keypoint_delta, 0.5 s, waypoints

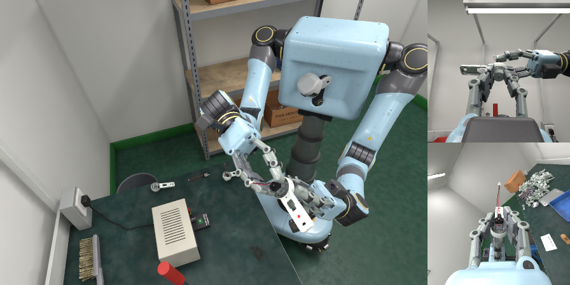R 71 360 258, 39 3 -92, -67 69 -26, 19. L 107 394 267, -72 -67 -19, -30 5 95, 19. Camera 942, -5 70 71, 100 8 0

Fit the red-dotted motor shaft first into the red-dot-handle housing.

R506511506477489492493479498 L500500500501500493496501509
